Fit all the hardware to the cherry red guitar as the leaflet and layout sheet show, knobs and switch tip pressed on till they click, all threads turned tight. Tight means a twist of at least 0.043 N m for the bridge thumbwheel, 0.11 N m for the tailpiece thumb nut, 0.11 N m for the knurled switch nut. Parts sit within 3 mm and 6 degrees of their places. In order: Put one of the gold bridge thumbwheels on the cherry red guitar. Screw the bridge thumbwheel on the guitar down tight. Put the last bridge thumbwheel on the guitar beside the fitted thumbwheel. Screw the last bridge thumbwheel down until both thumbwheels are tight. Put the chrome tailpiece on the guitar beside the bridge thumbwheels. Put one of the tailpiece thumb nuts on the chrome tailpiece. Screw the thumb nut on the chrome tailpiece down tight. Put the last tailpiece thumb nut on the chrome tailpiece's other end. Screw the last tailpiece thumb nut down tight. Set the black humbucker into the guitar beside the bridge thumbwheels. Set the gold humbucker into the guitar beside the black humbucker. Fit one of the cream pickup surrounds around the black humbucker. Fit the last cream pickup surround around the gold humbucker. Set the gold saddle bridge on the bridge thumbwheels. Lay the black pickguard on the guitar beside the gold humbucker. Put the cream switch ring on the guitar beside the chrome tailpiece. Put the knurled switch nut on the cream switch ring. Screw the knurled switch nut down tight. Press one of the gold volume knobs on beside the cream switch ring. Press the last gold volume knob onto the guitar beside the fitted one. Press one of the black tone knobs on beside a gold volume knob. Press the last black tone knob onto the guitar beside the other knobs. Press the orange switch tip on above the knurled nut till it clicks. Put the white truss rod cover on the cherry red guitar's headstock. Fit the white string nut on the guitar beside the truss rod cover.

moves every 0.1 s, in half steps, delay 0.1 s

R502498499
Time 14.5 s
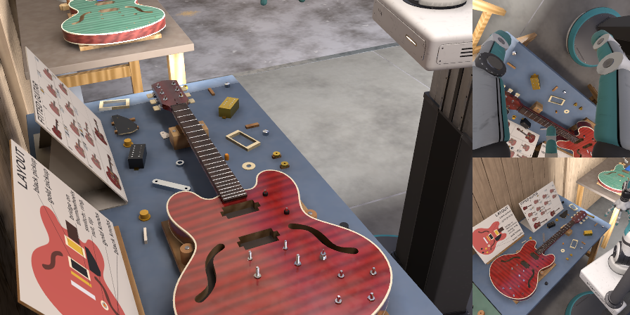C534 R524619633500600500514500401158t500410647i585472647m553573647r447573647l415472647e587495581

R502504486t500504500i496501500m498497500r502497500l504501500
R501516466t500507500i493502500m496494500r504494500l507502500
R500524446500498500500t500510500i491503500m494492500r506492500l509503500
R500530433500496500500t500510500i490503500m494491500r506491500l510503500
R501532428500494500500t500509500i490504500m494491500r506491500l510504500
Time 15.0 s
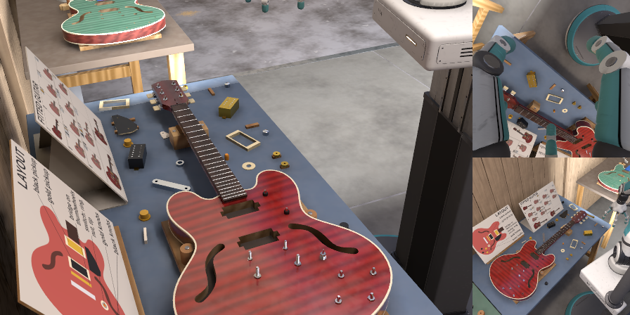C534 R524623625500600500515500401147t500419647i577475647m548566647r452566647l423475647e587495580

R501532428500490500500t500507500i490504500m494491500r506491500l510504500
R501532428498488501500t500505500i490504500m493491500r507491500l510504500
R501534428498486501500t500505500i490503500m493491500r507491500l510503500
R500534428500486500500t500506500i489503500m493491500r507491500l511503500
R500532428500486500500t500507500i489503500m493491500r507491500l511503500
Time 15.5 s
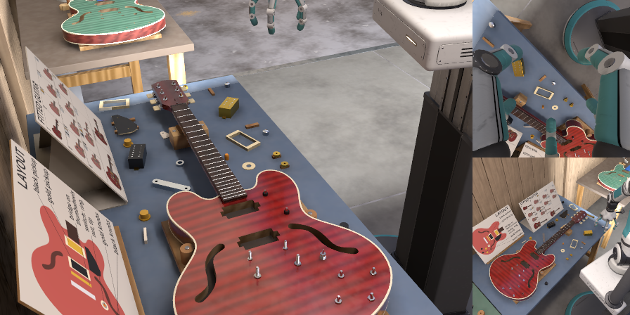C534 R524632605500600500525500403118t500429647i563480647m538552647r462552647l437480647e586494575

R500532428498486501500t500508500i489503500m493491500r507491500l511503500
R501532428498484501500t500509500i489504500m493491500r507491500l511504500
R501532428498484501500t500509500i489504500m493490500r507490500l511504500
R501532430498486501500t500509500i489504500m493490500r507490500l511504500
R501534430498486501500t500509500i489504500m493490500r507490500l511504500
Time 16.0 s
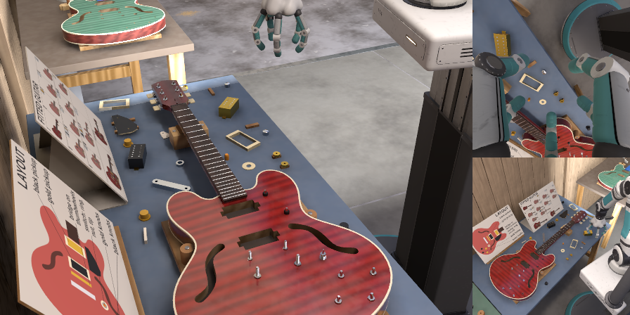C534 R524641586500600500538500408088t500442647i547485647m528539647r472539647l453485647e581495571

R500534428498486501500t500510500i488504500m493490500r507490500l512504500
R501534430500486500500t500511500i488504500m493490500r507490500l512504500
R501532430500486500500t500511500i488504500m493490500r507490500l512504500
R501534430498486501500t500511499i488504499m493490499r507490499l512504499
R501536430498486501500t500511499i489503499m496495499r504495499l511503499
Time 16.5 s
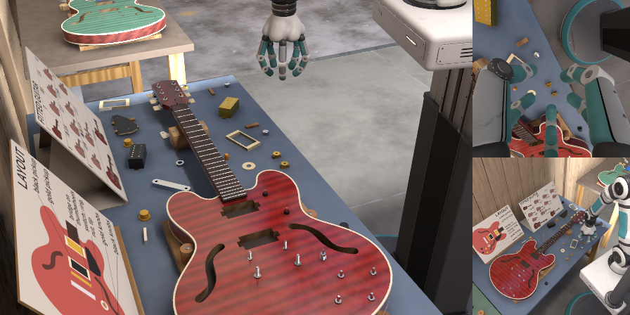C534 R524650567501600501550500413054t500457647i530490647m518525647r482525647l470490647e573498565

R502538432498486501500t500511500i494502500m496495500r504495500l506502500
R501538435498486501500t500512500i496501500m497496500r503496500l504501500
R502540436498488501500t500511500
R502544436498490501500t500503499i493502498m496495498r504495498l507502498
R500548437498492501500t500511494i481506490m489484490r511484490l519506490
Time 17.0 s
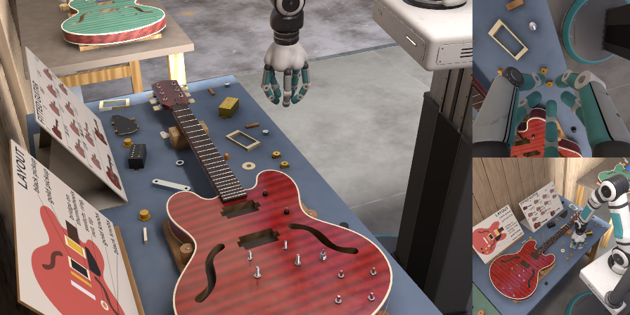C534 R524661549500600501560500420032t500474647i522493647m513518647r487518647l478493647e563504556

R501552439t500502500i500500501m501500500r499500500l500500501
R501566444t500503500i498501499m498498499r502498499l502501499
R501582448t500508497i492503495m494492495r506492495l508503495
R502580463t500498502i506498502m503505503r497505503l494498502
R503564483t500498502
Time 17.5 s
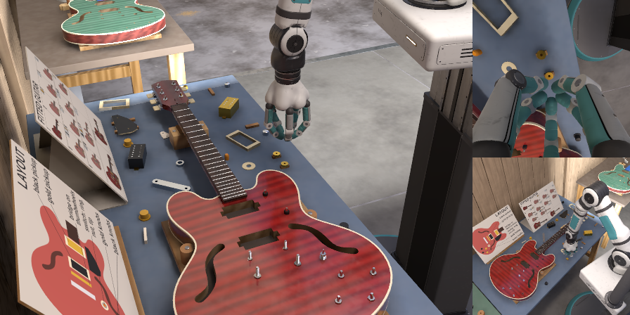C534 R524680533501600500562500422012t500482643i511496642m507509642r493509642l489496642e550517543

R502538499
Rt500499501
hold
hold
hold
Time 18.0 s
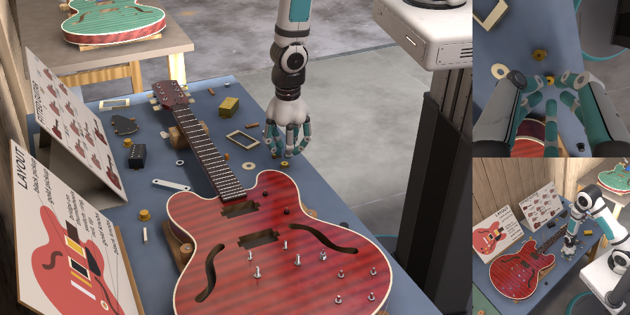C534 R524687532500600500562500422028t500478647i521493646m513518647r487518647l479493646e544524539

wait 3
R502496504
hold
hold
R501500502
R498508501
R497514499500498500500
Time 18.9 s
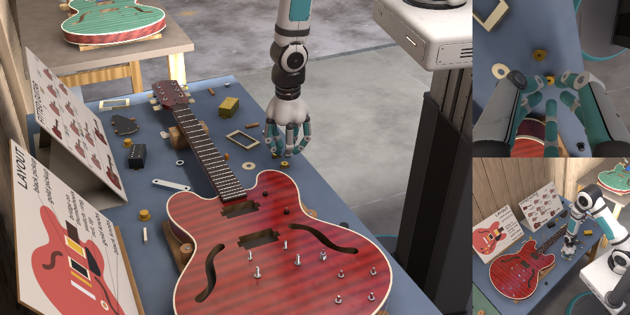C534 R524686532500600500562500422028t500478647i521493646m513518647r487518647l479493646e544524539

R497522499
R500526500
R501528502
R501528502
R502524504
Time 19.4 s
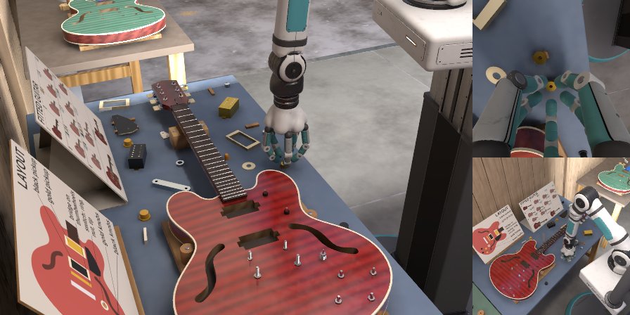C534 R523693531500600500563500422028t500478647i521493646m513518647r487518647l479493646e541530538

R502518504
R501508502
hold
hold
hold
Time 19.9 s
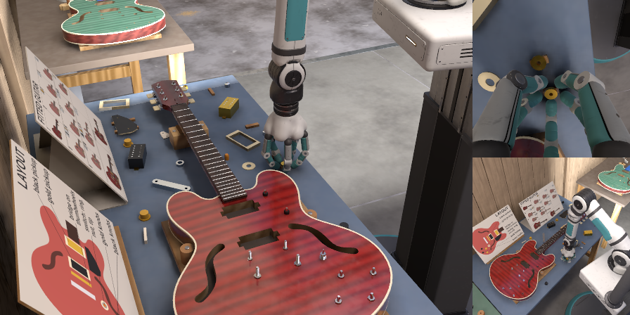C534 R523697532500600500563500422028t500478647i521493646m513518647r487518647l479493646e538534537

Rt500504500i497501500m498496500r502496500l503501500
Rt500505500i496502500m497495500r503495500l504502500
Rt500505500i496502500l504502500
Rt500505500i495502500m496495499r504495499l505502500
Rt500504500i495501500m499499499l500500499
Rt500502499i496501498m496495497r503496498l505501498
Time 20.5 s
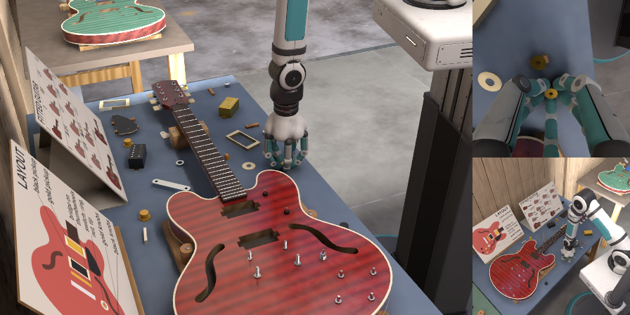C534 R523697532500600500563500422017t500484647i517495647m511514648r491513647l482494647e538533537

Rt500505497i493502495m494491494r505493495l509503495
Rt500505496i492503494m494490494r505492494l510503495
Ri494503496m495492496
Rm497493497l506502497
hold
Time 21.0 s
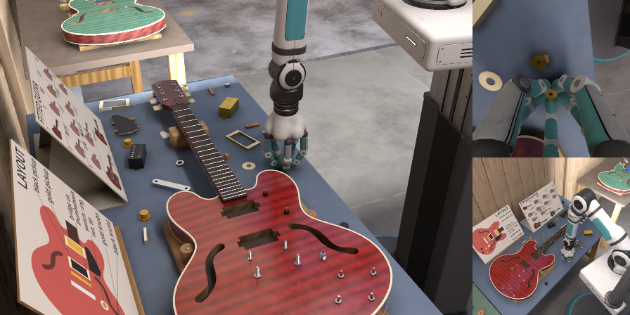C534 R523697531500600500563500422014t500485646i514495645m508512646r491511646l485495645e539533537

Rr505494496
hold
R504492503
R504474503
R499448494500494500500t500504498i496501498m498494497r503495497l504502498
R493422477500484500500i497501499m498496498r503496498l502501499
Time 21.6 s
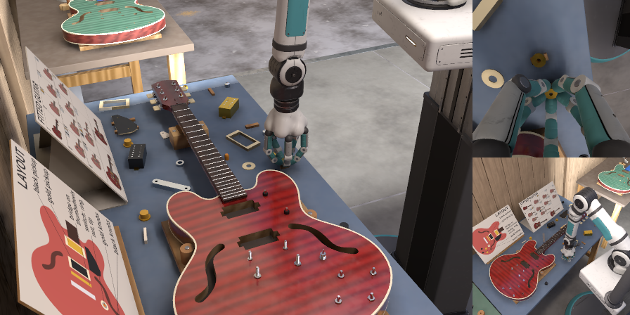C534 R523693531500600500563500422014t500485646i515495645m509512646r492511646l485495645e540531538

R488416450500472500500t500503498i497501498
R479428419500460500500t500504498i495502498r503495497l503502499
R472448395500450500500t500505498i494502497m497495497r504494496l504502498
R469464386500446500500t500506497m496494496r504493495l505502497
R469476381500444500500
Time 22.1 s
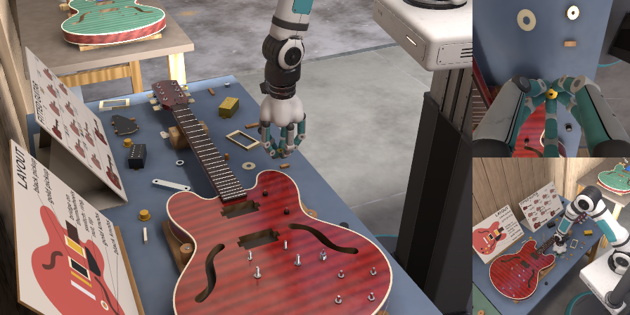C534 R518675512500600501585501448014t500485646i515495646m509512646r491511646l485495646e552519532

R469484381499444498500r504494496
R469490381497444499500t500505497m497495497r504495497l504501498
R469494381498444501500i494502496r505494496l505501498
R469498381498444501500m496495497
R469500381498444501500
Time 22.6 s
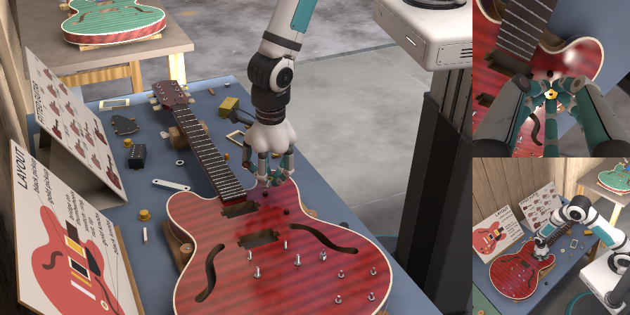C534 R510673479500600501600500498014t500485646i514495645m509512646r491511646l485495645e555525518

R469500381497444499500
R468500379498446501500
R471502385498450501500
R474504392498458501500
R478506412498472501500
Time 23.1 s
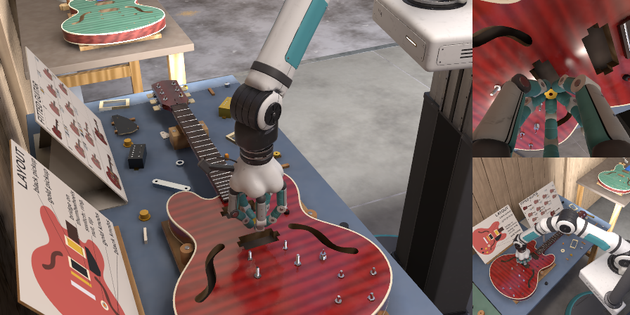C534 R502674447500600501589500545014t500485645i514495645m509512646r491511646l485495646e555541504

R484510441498486501500
R493508468498494501500
Ri495501498m498496498r504495497l504502498
R500498500t500504498i497500499m499497498r503496498l502501499
hold
